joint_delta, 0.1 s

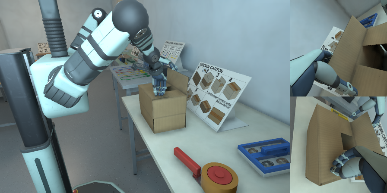R joints 137 29 56 118 45 -12 -38, 441 -76 982, -14 -12 -98, 76 63 -18, 4, tips 13 31 104, 17 47 105, 3 47 105, -10 49 102. L joints 147 12 18 104 -6 -4 -31, 572 74 1020, 17 -13 -98, -80 56 -21, 81, tips 13 10 103, 17 -93 103, 4 -90 105, -11 -90 102. Torso joints 679. Base. Camera 146 -786 1282, 29 88 -38, 94 -33 -5

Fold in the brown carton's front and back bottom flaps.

R496499497501501503500506t500499501i500511503m500501501r500500500 L543501500561512508509500t500500500i502507503m500500500r500500500 B500500500
